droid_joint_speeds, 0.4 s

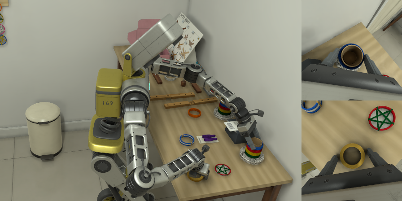R joints 6 72 -26 125 -101 59 -30, 345 -233 797, 19 46 -87, 92 -39 0, 90. L joints 84 -1 -96 51 -107 45 26, 647 -83 873, 53 -34 -78, -55 -84 0, 76. Torso joints 356. Base. Camera 16 -1391 1947, 7 83 -55, 100 -2 8

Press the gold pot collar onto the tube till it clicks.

[0.00, 0.00, 0.00, 0.00, 0.00, 0.00, 0.00, 0.41, 0.00, 0.01, 0.00, 0.02, -0.01, -0.01, 0.01, 0.19, 0.000, 0.000, 0.000, 0.000]
